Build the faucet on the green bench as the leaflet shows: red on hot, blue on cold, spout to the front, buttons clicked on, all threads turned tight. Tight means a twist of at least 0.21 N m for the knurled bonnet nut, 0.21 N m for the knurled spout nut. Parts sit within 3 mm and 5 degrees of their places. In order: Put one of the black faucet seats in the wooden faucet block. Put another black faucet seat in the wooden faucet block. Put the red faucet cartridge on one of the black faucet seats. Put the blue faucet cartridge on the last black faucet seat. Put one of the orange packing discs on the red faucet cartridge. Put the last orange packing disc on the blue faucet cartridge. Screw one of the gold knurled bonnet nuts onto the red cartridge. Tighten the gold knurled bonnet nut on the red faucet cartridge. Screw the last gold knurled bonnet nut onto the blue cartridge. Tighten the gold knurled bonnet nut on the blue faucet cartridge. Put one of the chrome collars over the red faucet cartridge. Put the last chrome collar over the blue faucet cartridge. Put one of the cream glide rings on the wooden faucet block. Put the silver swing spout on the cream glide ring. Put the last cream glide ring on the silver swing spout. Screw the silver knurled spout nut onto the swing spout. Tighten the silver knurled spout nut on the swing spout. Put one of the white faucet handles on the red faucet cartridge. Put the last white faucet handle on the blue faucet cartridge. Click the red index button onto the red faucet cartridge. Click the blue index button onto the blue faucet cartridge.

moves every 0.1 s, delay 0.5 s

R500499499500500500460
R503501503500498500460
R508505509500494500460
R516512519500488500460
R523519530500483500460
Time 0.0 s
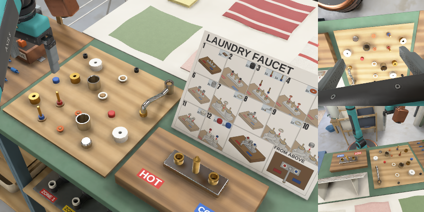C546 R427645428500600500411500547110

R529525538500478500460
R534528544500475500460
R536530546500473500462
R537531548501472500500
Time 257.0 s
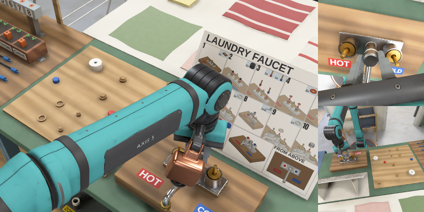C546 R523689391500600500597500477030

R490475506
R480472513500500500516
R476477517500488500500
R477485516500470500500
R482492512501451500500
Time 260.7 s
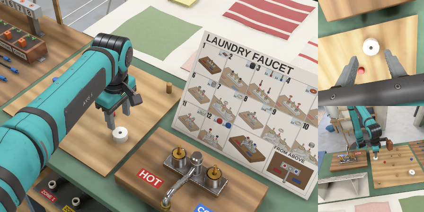C546 R472697429500600500443500418054

R500528499
R500534500
R500533499
R500526499
R500517499
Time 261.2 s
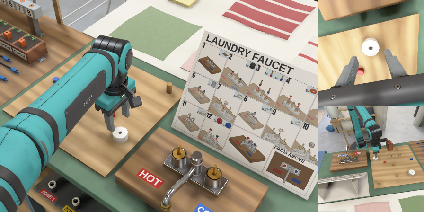C546 R472698429500600500443500418054

R500509499
hold
hold
hold
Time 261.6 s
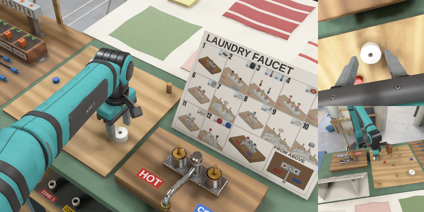C546 R472708429500600500443500418054

R500499499500500500477
hold
hold
hold
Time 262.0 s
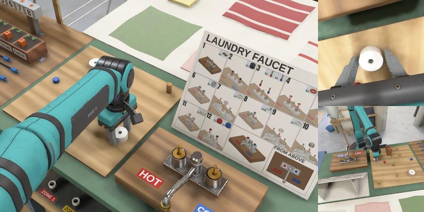C546 R472713429500600500443500418054

hold
hold
hold
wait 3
R499490499
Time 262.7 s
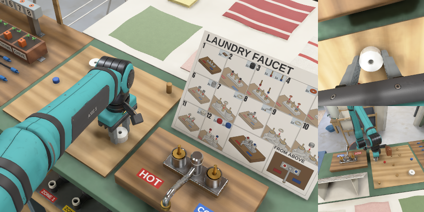C546 R472713429500600500443500418042

R499480499
R500465499
R501453499
R505443496
R510439491
R519440485
R527444479
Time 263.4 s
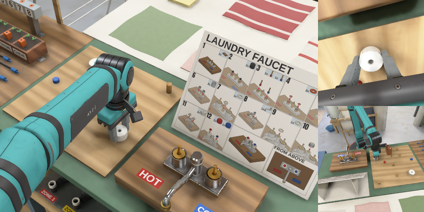C546 R472710429500600500443500418042

R535451473
R541458469
R545465465
R548470463
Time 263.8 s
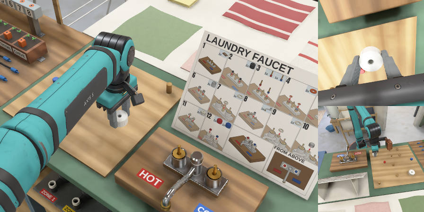C546 R474692427500600500443500418042

R550475462
R551479462
R548484464
R544490467
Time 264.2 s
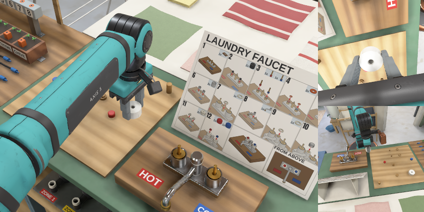C546 R485677419499600500443500418042

R533498475
R522505483
R511506491
hold
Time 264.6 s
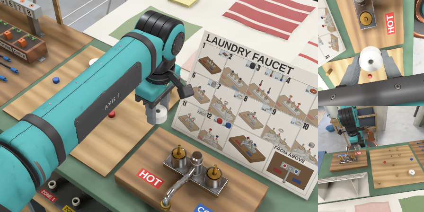C546 R501668407499600501443500418042

hold
R499500499
hold
hold
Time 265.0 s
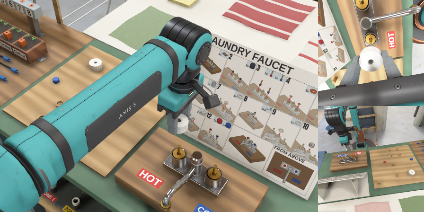C546 R512668399499600500443500418042

R499507499
R499516499
R499528499
R499534499
R499532499
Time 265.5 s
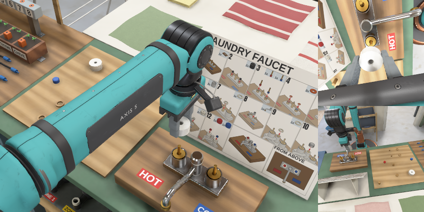C546 R513669399500600500443500418042

R499525499
R499515499
R499509499
R500504499
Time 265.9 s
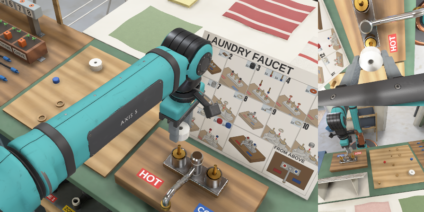C546 R512675399500600500443500418042

R500502499
R500501499
R499501499
hold
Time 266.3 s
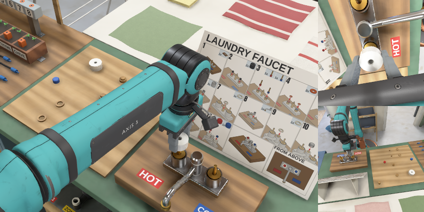C546 R512683399500600500443500418042

hold
hold
R499506499
R499513499
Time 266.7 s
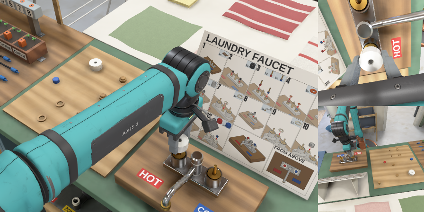C546 R513684399500600500443500418042

R500518499
R500518500
R500514500
R499509499
R499504499
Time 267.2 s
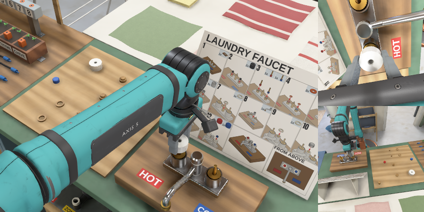C546 R512685399500600500443500418042

R499501499500500500510
R499499499500500500509
hold
hold
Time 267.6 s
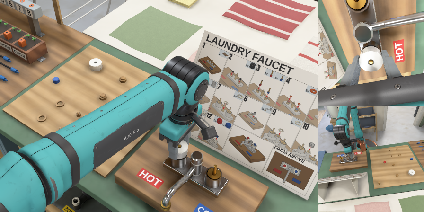C546 R513691399500600500443500418042

hold
R500499500
hold
hold
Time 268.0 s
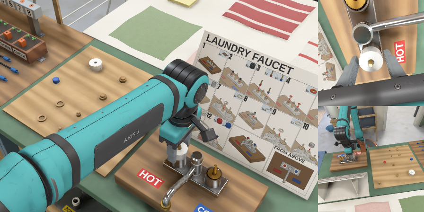C546 R512692399500600500443500418051

hold
R499499499
hold
R499494499
R499485499
R496474504
R491463513
R482463526500500500503
R474471541
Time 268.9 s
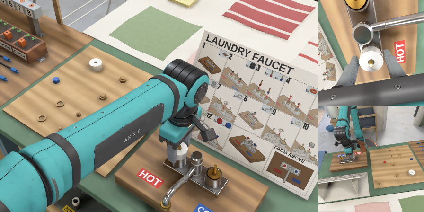C546 R512692399500600500443500418051

R467483551
R464493557
R462499558
R462503558
